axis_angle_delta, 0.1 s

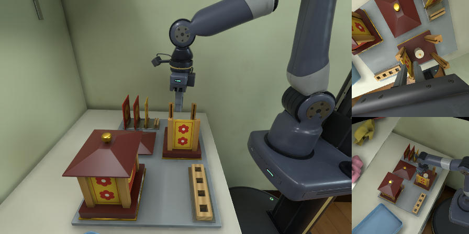R 462 -77 208, 0 0 -100, -30 -95 0, 20. Base. Camera 563 449 477, -15 -85 -50, -99 15 4

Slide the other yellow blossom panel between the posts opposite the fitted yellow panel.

position: 2.4 -4.2 0.1; rotation: 0.00 0.00 -1.00 17.5
base: 0.0 0.0 0.0
